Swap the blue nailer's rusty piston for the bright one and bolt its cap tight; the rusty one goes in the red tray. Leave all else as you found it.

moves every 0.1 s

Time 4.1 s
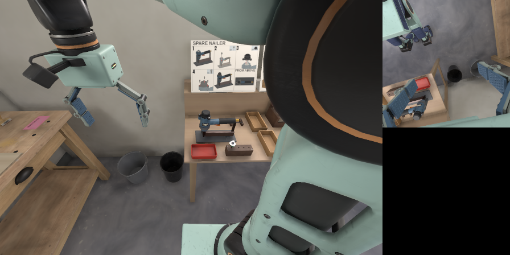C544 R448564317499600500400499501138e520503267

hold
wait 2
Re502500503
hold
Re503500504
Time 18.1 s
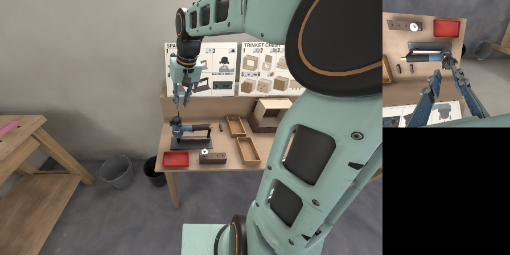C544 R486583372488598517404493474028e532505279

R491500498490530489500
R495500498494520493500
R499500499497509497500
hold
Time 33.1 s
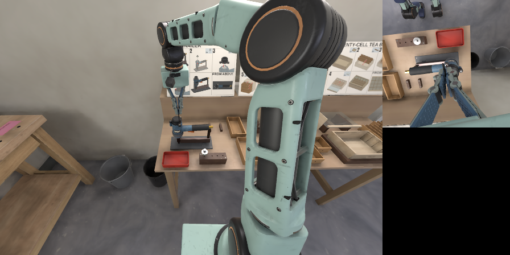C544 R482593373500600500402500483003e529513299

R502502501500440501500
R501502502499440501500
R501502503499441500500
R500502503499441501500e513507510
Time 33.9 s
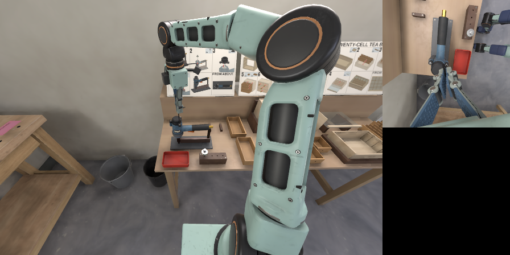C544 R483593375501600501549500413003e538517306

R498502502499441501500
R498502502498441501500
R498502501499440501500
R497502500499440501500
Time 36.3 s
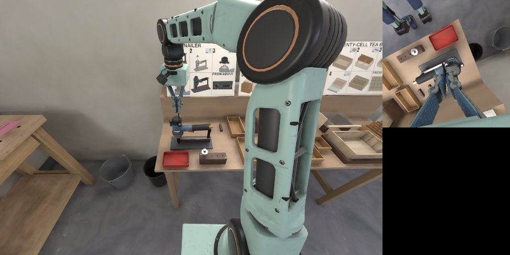C544 R482591373500600500401500517003e528513298

R497500501500559499500
R498499501501560499500
R498500502501561500500
R499500502501560500500
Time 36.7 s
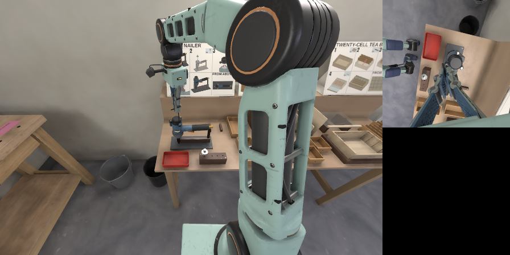C544 R481591374500600500462500592003e524512297

R500500503500558500500
R500500502500555500500
R500502502500549499500
R500504501500530499500
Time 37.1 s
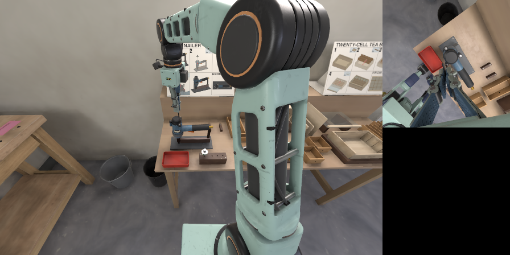C544 R481591375500600500535500594003e520512296

R500506500
R501505500
R501504500500500500500
hold
hold
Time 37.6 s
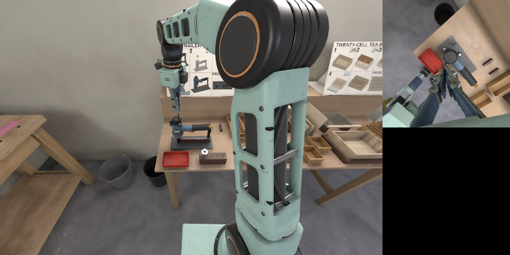C544 R481592375500600500539500592003e520512296

R501501500
R501498500
hold
R500500500
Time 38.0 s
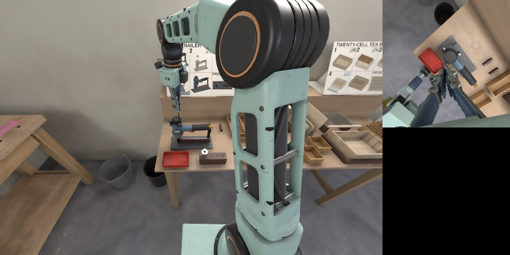C544 R481591375500600500539500592003e520512296

R500503500
R500505500
hold
R500501500
hold
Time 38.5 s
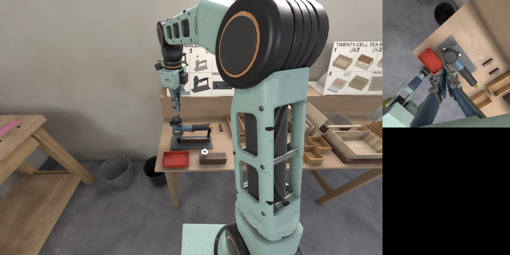C544 R481593375500600500539500592003e520512296

R500501500
R500501500500496500500
R500501499500475500500e507501503
R500501498499453500500
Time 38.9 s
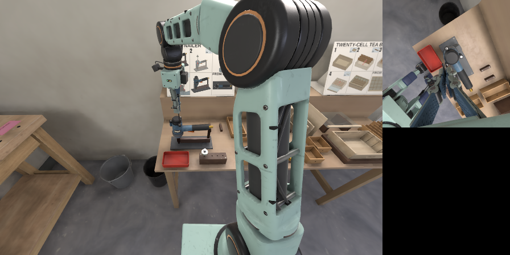C544 R481593374500600500515500599003e521512296

R501501498499443501500
R501501498499440501500
R501501498500439500500
R501501498500440500500
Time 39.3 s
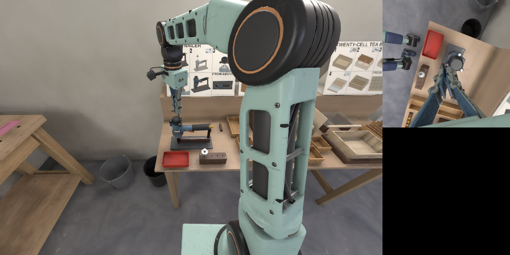C544 R481592373500600500441500581003e524512297

R502501499499441500500
R502501500499440500500
R502501500499440501500
R503501500500440501500e512501505
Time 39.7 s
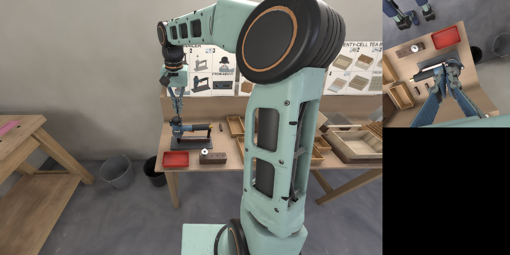C544 R482592373500600500400500494003e528513298

R502501501500440501500
R502501501500441500500
R501501502499441500500
R501502502499440500500
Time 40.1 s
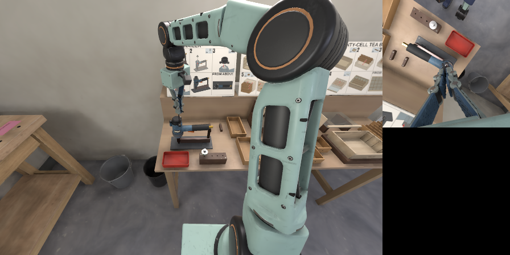C544 R483593373500600500433500426003e532514301

R501502502499440501500e513506509
R501502502499440501500
R500502503499440501500
R499502502499441500500
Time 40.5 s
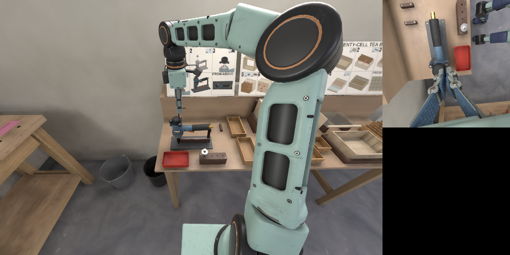C544 R484592374500600500517500401003e537516305

R499502502499441500500e513509512
R498502502499440501500
R498502502499440501500
R498502501499440501500
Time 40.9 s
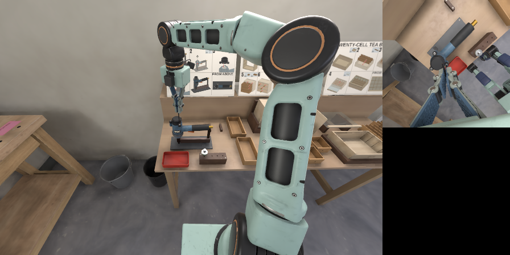C544 R483593375500600500592500460003e542521310

R498502501499440500500e513514514
R498501500499444500500
R499498500499468501500
R500494500499497501500
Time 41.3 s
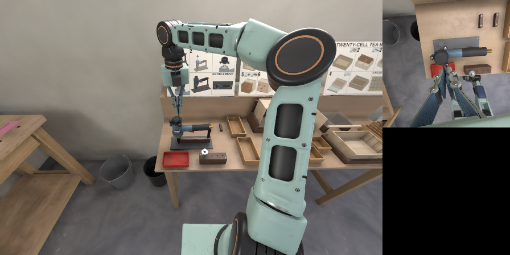C544 R482592375499600500598501520003e546525314

R501494500500527500500
R502497499501549499500
R502500499501558499500
R502500499501559500500e490490488
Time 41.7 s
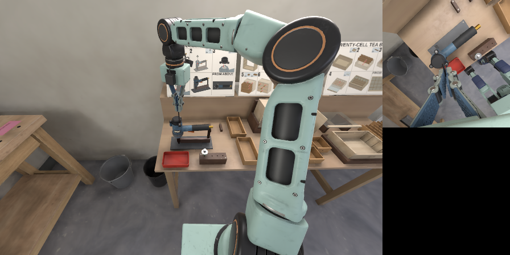C544 R483591375500600500592500462003e542521310

R502500498500560500500
R502499498500560500500
R501499498500559499500
R500500498501560499500
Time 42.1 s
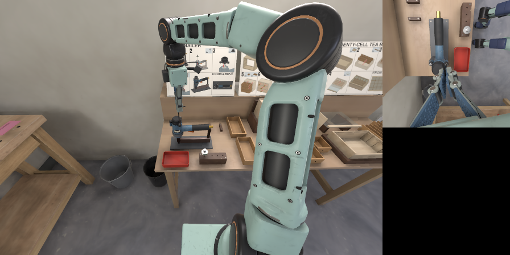C544 R484591374500600500528500404003e537517305

R500500498501560500500
R500500497501560500500
R499500498500559500500e492496494
R498500498500559500500
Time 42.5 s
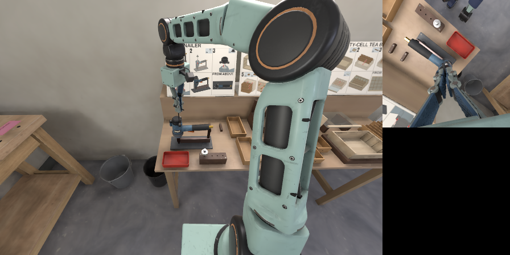C544 R483591373500600500434500425003e533514301

R498500498500559500500
R498500498500560499500
R498500500500559499500
R497500501501560500500
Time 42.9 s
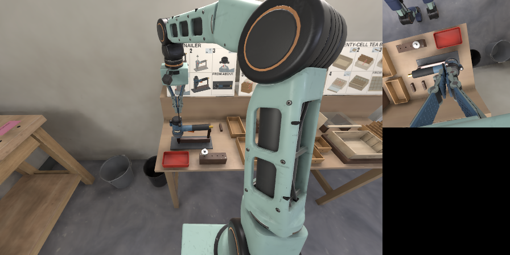C544 R482591373500600499400500494003e528513298

R497500501501559500500
R498499500501559500500
R499500502500559500500e494500499
R499500502500560500500
